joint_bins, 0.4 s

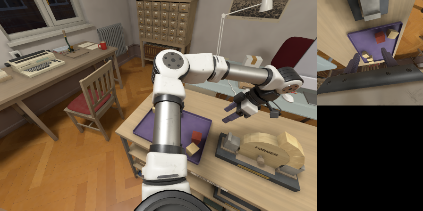R joints -19 115 96 99 78 104 26, 700 -168 203, 9 42 -90, -98 20 0, 63. Torso joints 621. Base. Camera 250 21 617, 70 19 -68, 26 -97 0

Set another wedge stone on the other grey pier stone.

98 121 144 136 151 115 148 147 128 128 128 128
